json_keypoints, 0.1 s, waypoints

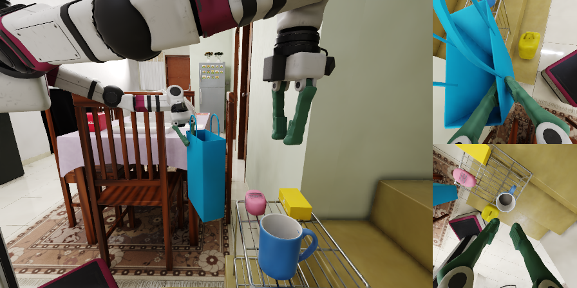R 369 -610 592, 0 0 -100, -49 -87 0, 22. L 488 -173 473, -12 -58 -81, -95 30 -8, 2. Camera 51 -762 663, 68 69 -26, 71 -70 1
{"right": {"points": [368.9, -610.3, 712.3, 379.4, -591.7, 592.4, 358.8, -628.3, 592.2]}, "left": {"points": [502.3, -102.8, 569.8, 477.9, -169.3, 472.4, 498.4, -175.8, 474.1]}}

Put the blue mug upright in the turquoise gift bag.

{"right": {"points": [368.8, -609.7, 692.0, 379.2, -591.0, 572.1, 358.6, -627.6, 571.9]}, "left": {"points": [502.4, -102.5, 550.4, 478.8, -169.5, 453.2, 497.8, -175.5, 454.8]}}
